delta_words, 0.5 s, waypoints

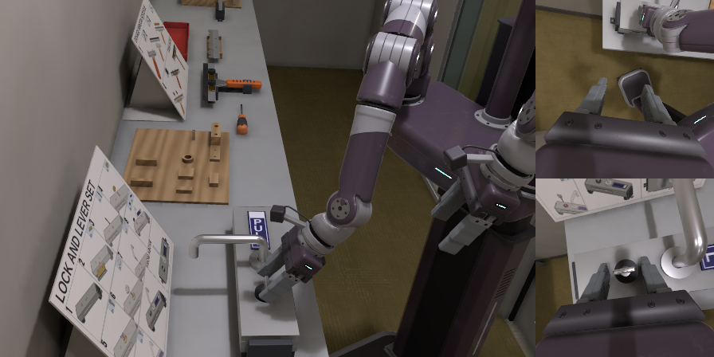R 64 774 787, -58 81 -5, -8 0 100, 54. L 323 533 684, -33 93 14, 3 -14 99, 60. Base. Camera 879, 5 56 83, 100 -8 0

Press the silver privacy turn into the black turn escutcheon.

R right 10 up 14 away 1 tipaway 0 close 1 L right 0 B500500500
